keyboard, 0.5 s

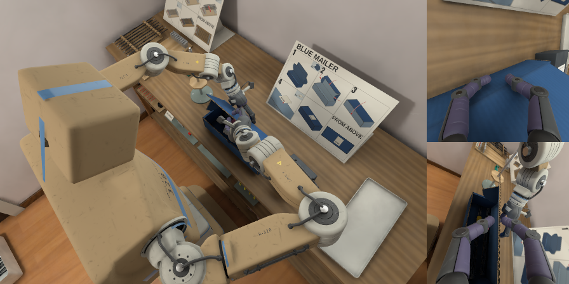R -31 800 518, -23 57 79, 64 -53 56, 11, tips 0 -14 146, 0 14 146. L 41 964 606, 42 82 -39, 45 -56 -70, 25, tips 0 21 146, 0 -20 147. Base. Camera 1029, -11 88 46, 99 12 0

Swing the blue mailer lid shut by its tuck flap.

R> f1 i2 l3 x11 thumb 0 6 1 index 0 -1 0 L> x1
